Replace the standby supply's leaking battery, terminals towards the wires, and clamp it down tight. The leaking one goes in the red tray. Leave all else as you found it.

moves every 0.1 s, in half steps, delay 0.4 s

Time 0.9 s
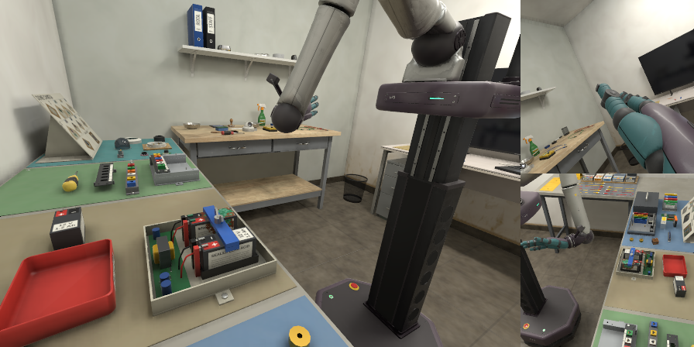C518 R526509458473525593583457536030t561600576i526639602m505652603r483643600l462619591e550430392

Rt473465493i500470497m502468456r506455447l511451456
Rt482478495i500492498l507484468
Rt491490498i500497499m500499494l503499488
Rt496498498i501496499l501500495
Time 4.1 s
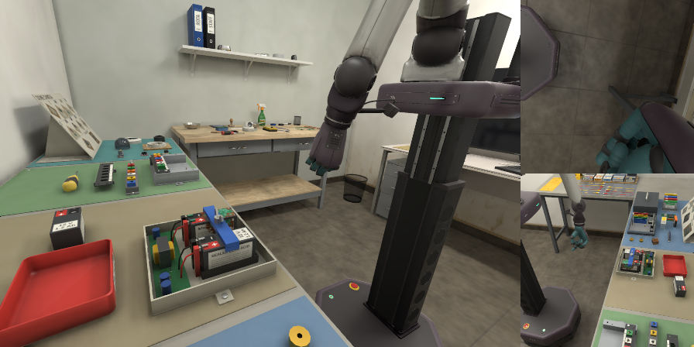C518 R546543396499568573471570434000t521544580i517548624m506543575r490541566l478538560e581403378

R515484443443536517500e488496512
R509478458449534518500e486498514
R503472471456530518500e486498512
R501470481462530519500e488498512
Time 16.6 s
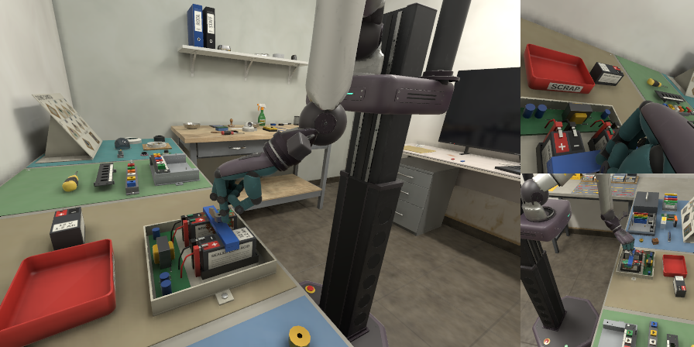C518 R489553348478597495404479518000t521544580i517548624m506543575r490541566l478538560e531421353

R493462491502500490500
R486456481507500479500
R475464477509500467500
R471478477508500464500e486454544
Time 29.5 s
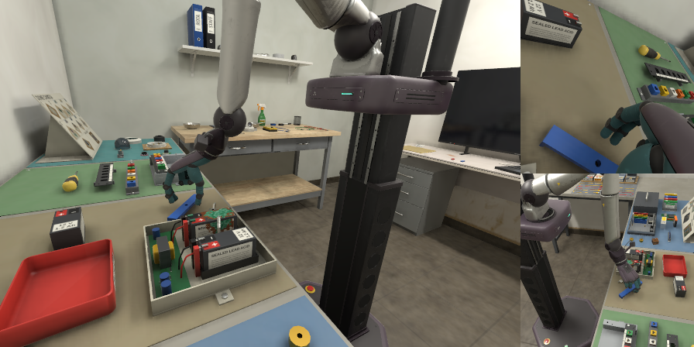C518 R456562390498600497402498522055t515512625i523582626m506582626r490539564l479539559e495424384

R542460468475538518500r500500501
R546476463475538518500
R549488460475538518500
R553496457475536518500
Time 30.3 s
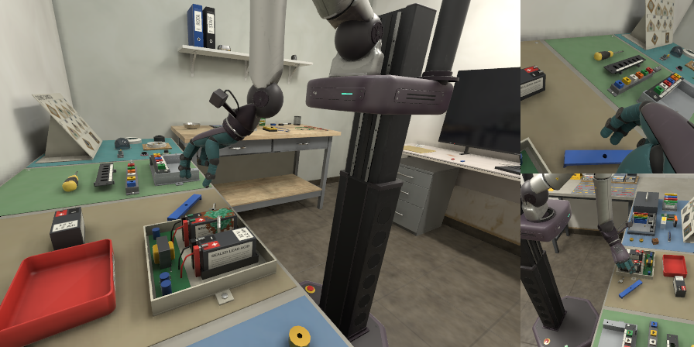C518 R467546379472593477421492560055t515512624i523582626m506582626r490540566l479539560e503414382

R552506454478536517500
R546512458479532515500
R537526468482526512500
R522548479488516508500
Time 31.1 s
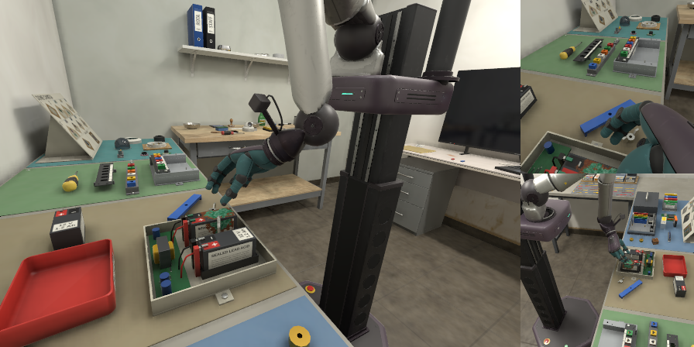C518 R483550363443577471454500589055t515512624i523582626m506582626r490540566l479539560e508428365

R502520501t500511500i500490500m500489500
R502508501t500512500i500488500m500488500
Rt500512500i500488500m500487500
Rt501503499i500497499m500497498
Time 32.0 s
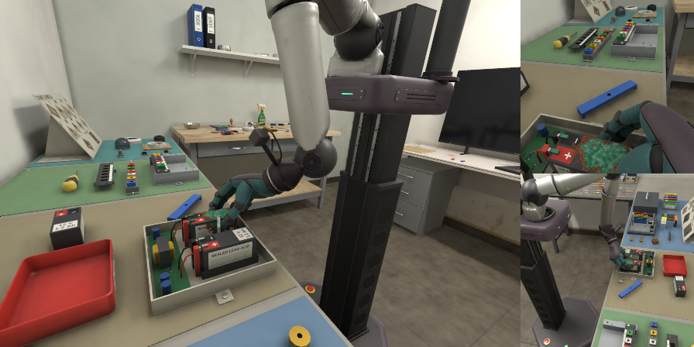C518 R482562362443577471455500589039t515519625i524573626m506573626r490540566l479539560e507440361

R501496503r500500497l500500498
R501486503r500500497l500500498
R501472503
R501450503r500501498l500501498
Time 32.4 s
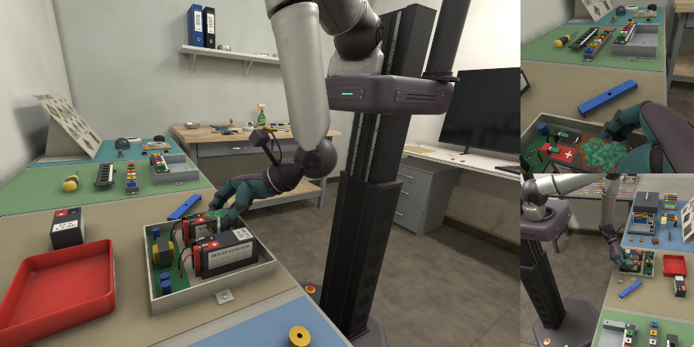C518 R482562362443577471454500589037t515522624i524573626m507573625r490540562l479540556e507440361

R501426503
R499410502
R493406497t508542482r499501499l500501498
R478416486499500502500
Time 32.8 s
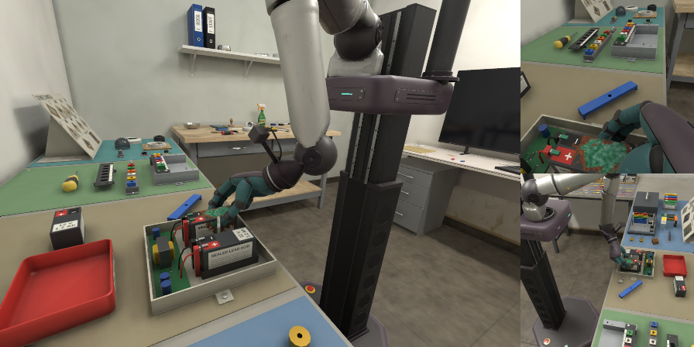C518 R482559362443577471455500589037t514521624i525572625m507573625r490540558l479541553e507437362

R453440463499498502500
R428464444498496504500r500501499
R410484430
R401494424498496504500
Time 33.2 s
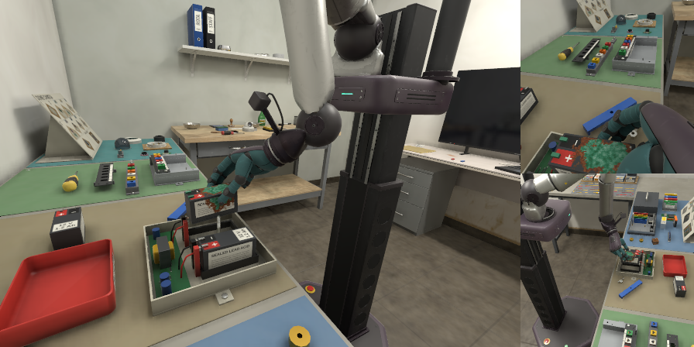C518 R482546361443577471454500589036t513521624i525572625m507573625r490541557l478542551e508425366

R400500422498496504500
R400498422498496504500
R402500423497496503500
R402498423497496503500
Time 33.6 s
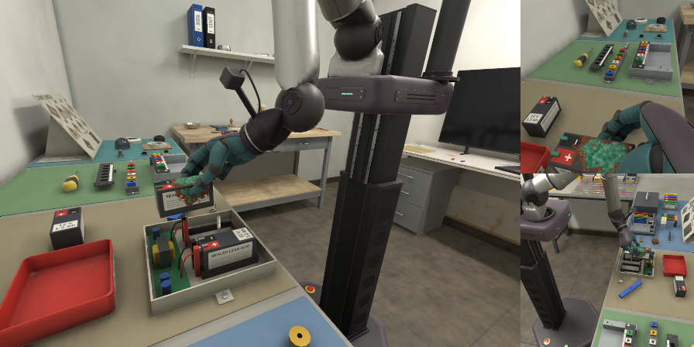C518 R469540351443576470453500588036t514521624i525572625m507573625r490542556l478542550e508419370

R401500424496494505500
R412508431t508542482i496477493r500501500
R430524445498496504500
R454538464
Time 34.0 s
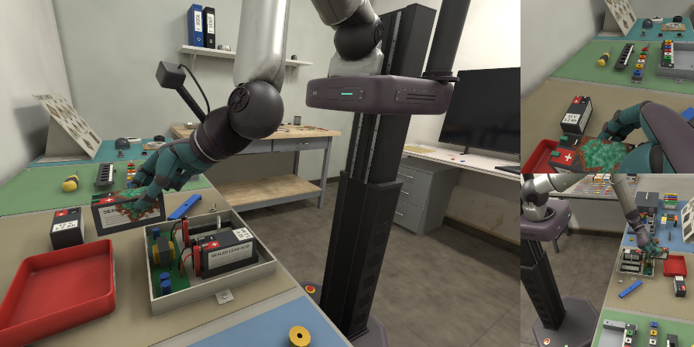C518 R449541335442575468451500587036t514521624i525572625m507573625r490542556l478542550e504427369

R477548482
R493542495
R501526503
hold
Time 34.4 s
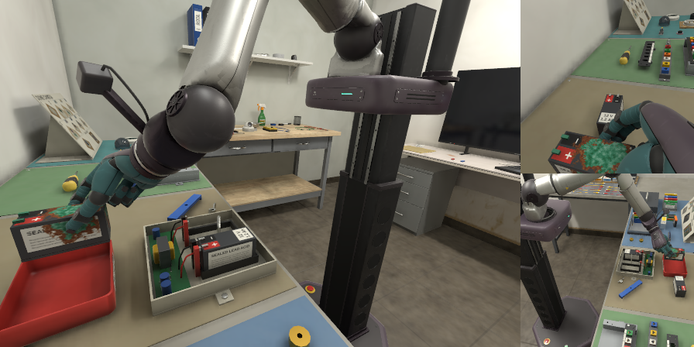C518 R437544325442574466449500586036t516521624i523573626m506572625r490543556l478542550e502435368

hold
hold
R503502503499498502500
R503510503500496504500
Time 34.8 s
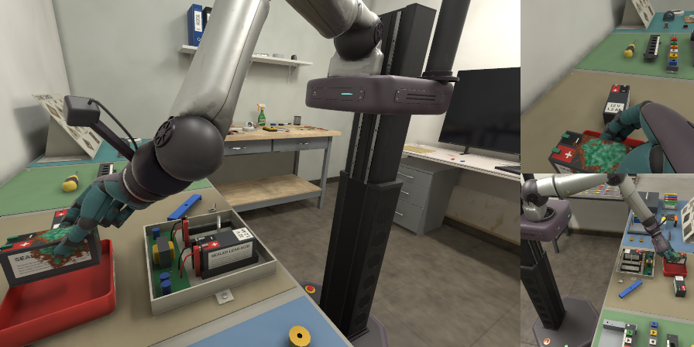C518 R435551323442574466449500586036t516521624i523573626m506572625r490543556l478542550e501444366

R505520504500494506500
R505526504500494506500
R503530503
R501530503t504542482m499479492
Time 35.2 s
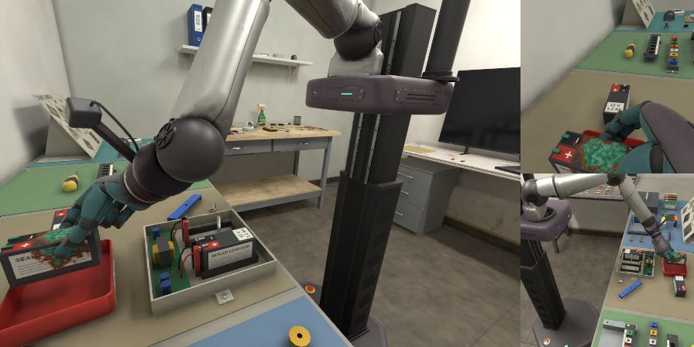C518 R435552323442573465448499585036t516521624i523573626m506572625r490543556l478542550e501444365

R501528503
R503524503
R503518503
R501512503t504533489i499482495m500484495
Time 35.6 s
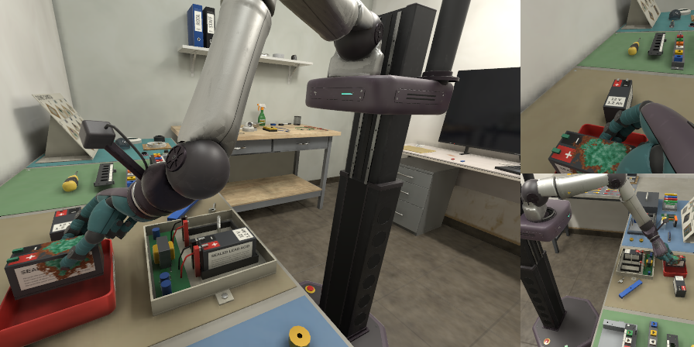C518 R435557323441572464446498584036t516521624i522573626m506572625r490543556l478542550e502449364

R501506503t501512498i500494499m500494499
Rt500499500i500501500m500501500
R501500503t500497500i500503500m500503500
Rt500496500i500505500m500505500
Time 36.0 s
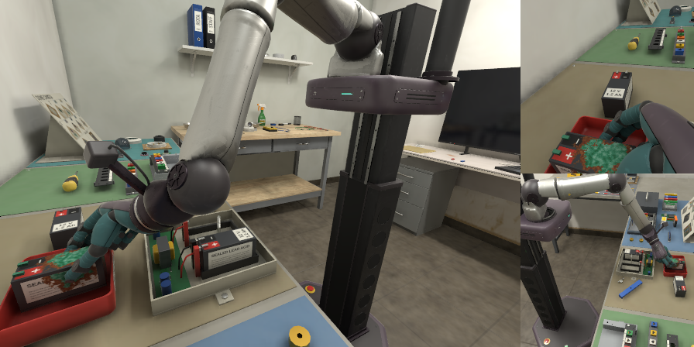C518 R435561323441572464446498584037t515521624i522573626m505572625r490543556l478542550e502453363

Rt500489500i500511500m500511500r500498503l500498504
Rt500492500i501507500m501507500r500499503l500499503
Rt500496500i501502500m501503500r500498506l501498505
R503494503500498500500t500499500i501500500m501500500r500500504
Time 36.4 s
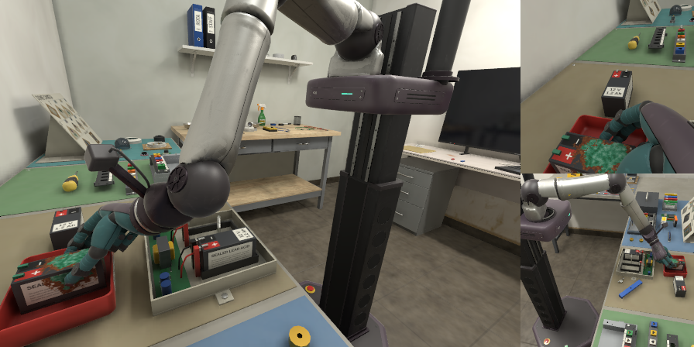C518 R435562323441572463446498584042t515518624i522576626m505575625r490543556l478542550e502454363

R503476503503494499500r500500504l500500502
R500454504505488498500r500500502l500500502
R497442507507480499500t500501500r500500502
R491440511510474498500r500500502l500500502
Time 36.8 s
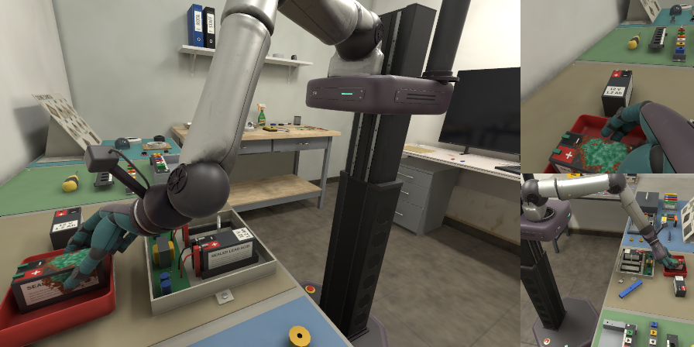C518 R435562323441572463446498584058t515510625i523583626m506583626r490541561l478540555e502454363

R485452520512468498500
R478464528514464497500r500499501l501500501
R473480534514460497500r500499501
R469488537515458495500l501500501
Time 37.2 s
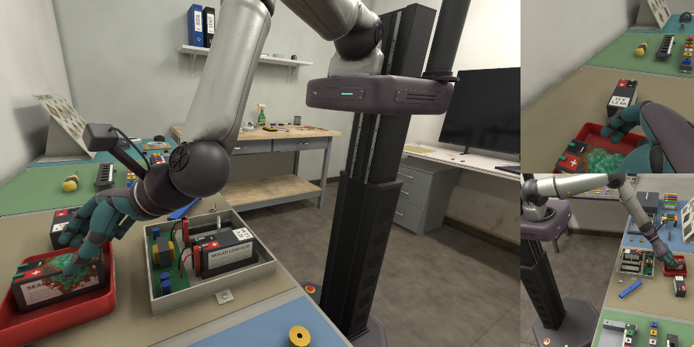C518 R435555323444573461439496579058t515510625i524583626m506583626r490541564l478539558e501447365

R469494539515458495500
R468494541515458495500
R469496539515456495500
R468496541515456495500
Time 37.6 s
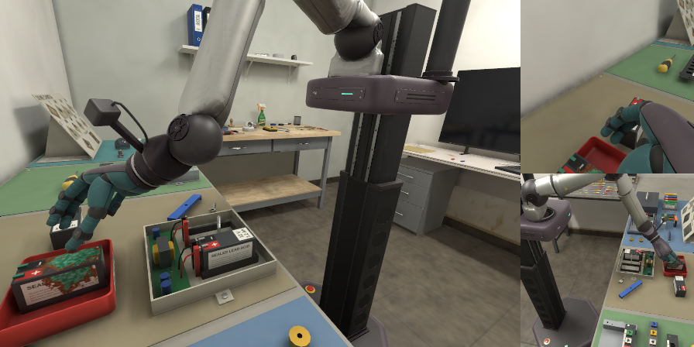C518 R431550327455578456423491563058t515510625i524583626m506583626r490540566l479539559e500437369

R469498539517456496500
R467496538516458498500
R469498537514458497500
R468496536514458497500
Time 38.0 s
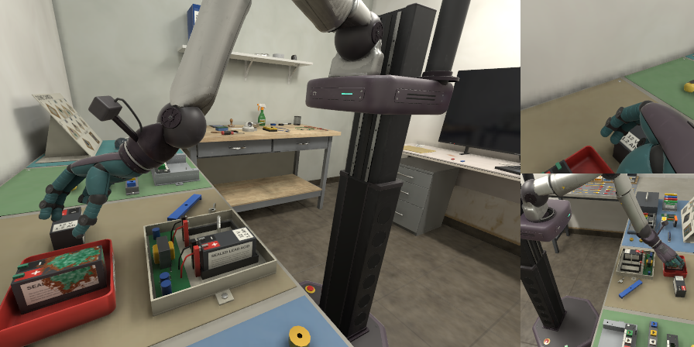C518 R426549334469583454409489541058t515510625i524583626m506583626r490540566l479540559e496433376

R468496536515456495500
R468496536515456495500
R469498537515456495500
R469498537515458495500
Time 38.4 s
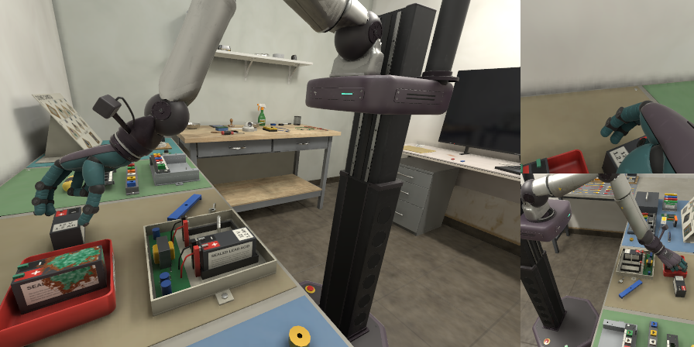C518 R420550340484588456401488512058t515510625i524583626m506583626r490540566l479540559e489431389

R468496534514458497500
R468496534514458497500
R468496534514456497500
R468496536514456497500
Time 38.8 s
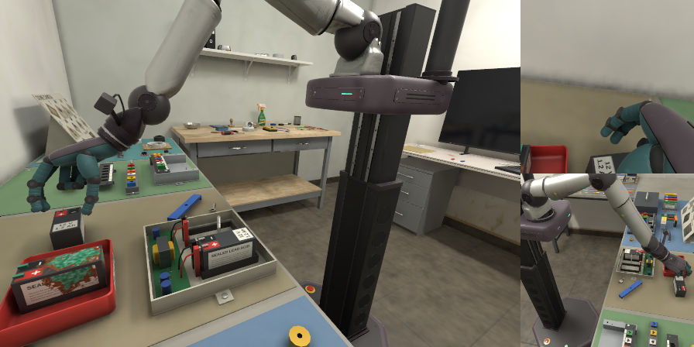C518 R415550347497593462402491485058t515510625i524583626m506583626r490540566l479540559e483434406

R471498533514460497500
R475504529512466498500
R485510520508476497500
R492516514505486498500
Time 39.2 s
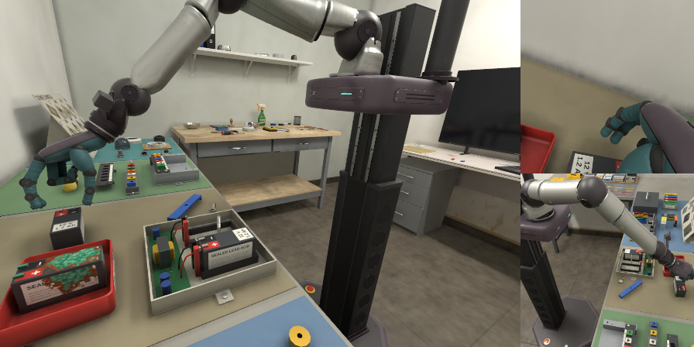C518 R410550352508596472409496459058t515510625i524583626m506583626r490540566l479540559e478442424

R498514506
hold
hold
hold
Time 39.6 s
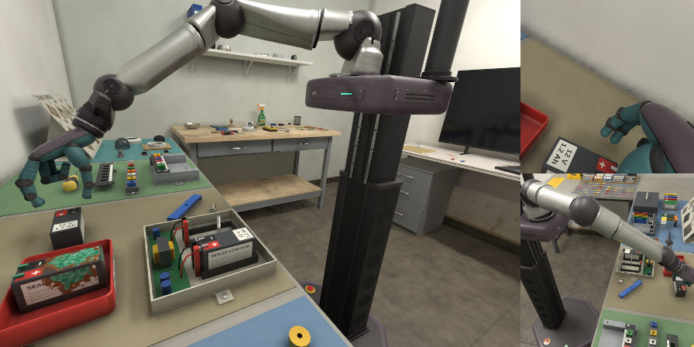C518 R406551357514597479417500445058t515510625i524583626m506583626r490540566l479540559e477452432

hold
hold
hold
R503498497
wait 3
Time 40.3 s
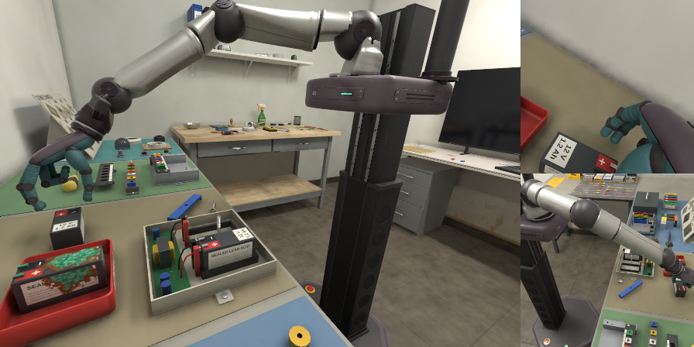C518 R406552357514597480417500444058t515510625i524583626m506583626r490540566l479540559e477453432

hold
R502506501
R504514500
R504526500499498502500
R504532500
R502536501
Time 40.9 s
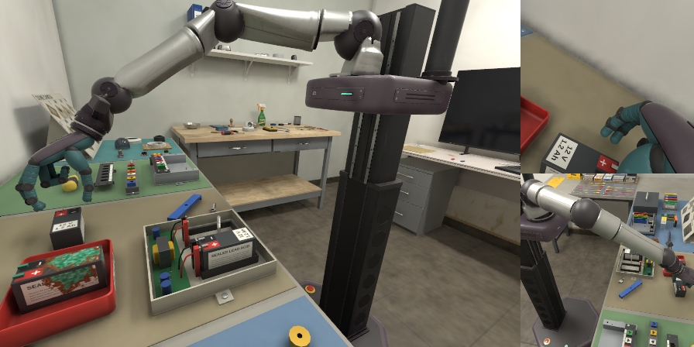C518 R406552357514597480417500444058t515510625i524583626m506583626r490540566l479540559e477453431

R502534501
R503526499
R503518499t500506500i500495500m500494500
R502510501t500512500i500489500m500488500
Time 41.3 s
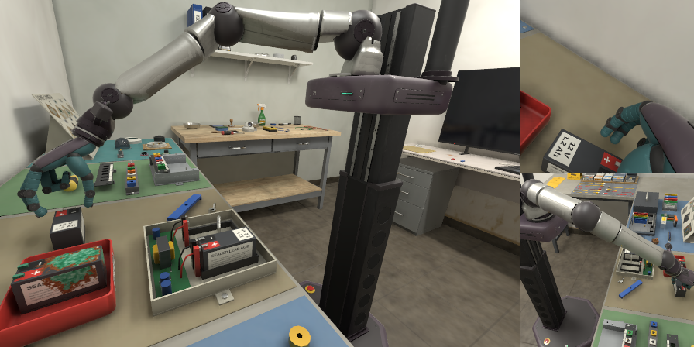C518 R406557357513597480417500444058t515510625i524583626m506583626r490540566l479540559e477458431

Rt500511500i500489500m500488500
Rt500511500i500487500m500489500
Rt500500499i500498499m500498499
Rt501516496i499492497m500491496r500500498l500500499
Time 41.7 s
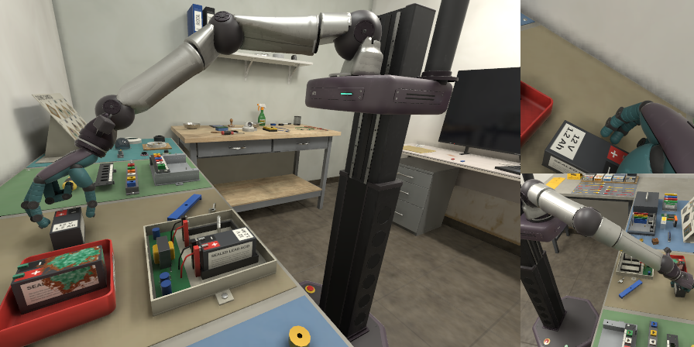C518 R406561356513597480418500443055t515512625i524582626m506581626r490540566l479540559e477461431

Rt503533489i498484495m499484493r500500497l500500497
Rt504543483i497478493m499479491r500500497
Rt504541484m499479492r500500497l501500498
R502494501t504541484i498477494m499478492r500500497l501501498
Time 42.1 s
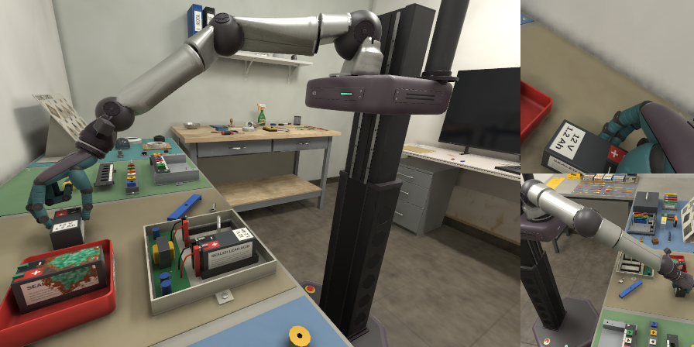C518 R406562356513597480417499444040t515518625i524573626m506573626r490540566l479540559e477462431

R502490501r500500497l500500498
R504474500r500500497l500500498
R511452500500496500500
R523422503498490499500t505542483r500501497l500501498
